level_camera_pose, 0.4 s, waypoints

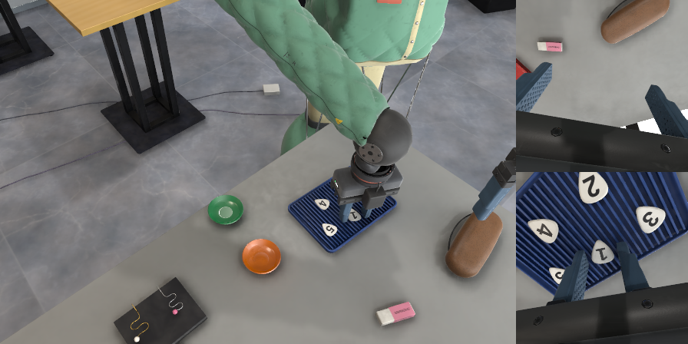R 197 649 434, 0 100 0, 97 0 23, 35. L 359 432 302, 0 100 0, 99 0 11, 110. Camera 670, 1 77 63, 100 -1 0
R549662358500600500597500523035 L590608325500600500599500511110

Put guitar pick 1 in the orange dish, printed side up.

R549663358500600500597500523000
